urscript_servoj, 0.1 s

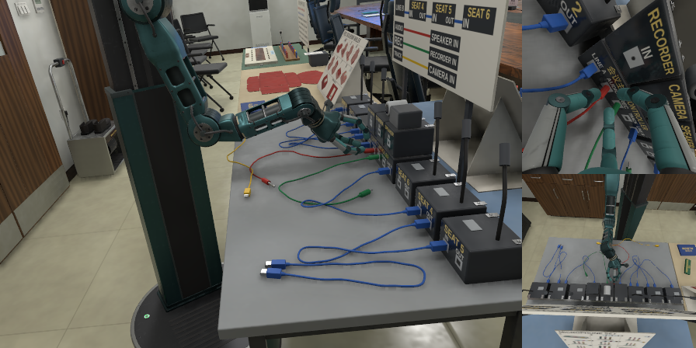R joints -59 9 98 37 -78 41, 285 485 59, 39 74 -55, 90 -16 42, 29, tips 0 -23 152, 20 11 153, -20 11 152. Torso joints 648. Base. Camera 1131 -271 508, -81 40 -43, 49 87 -10
servoj([-1.0347, 0.1643, 1.7026, 0.6410, -1.3541, 0.7090])
rq_move(205)
set_thumb([0.000, -0.023, 0.152])
set_index([0.020, 0.011, 0.153])
set_middle([-0.020, 0.011, 0.152])
set_torso([0.648])
set_base([0.000, 0.000, 0.0000])

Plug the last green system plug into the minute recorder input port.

servoj([-0.9597, 0.1452, 1.8155, 0.6630, -1.4817, 0.7040])
rq_move(203)
set_thumb([0.000, -0.024, 0.152])
set_index([0.020, 0.012, 0.153])
set_middle([-0.020, 0.012, 0.152])
set_base([0.000, 0.000, 0.0006])
